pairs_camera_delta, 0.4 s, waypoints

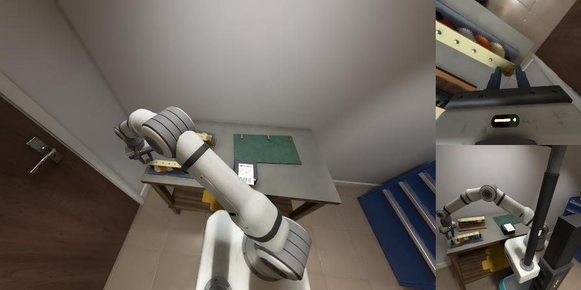R -375 80 774, 1 63 77, -87 38 -31, 31. Base. Head 8 51. Camera 746, 0 -63 -77

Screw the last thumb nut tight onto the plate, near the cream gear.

position x=+1 y=+0 z=+0 rotation rx=+0.0 ry=+0.2 rz=+0.3 grip=-31 | base forward=+0 left=+0 turn_left=+0.0 | head pan=-0.1 tilt=+0.0
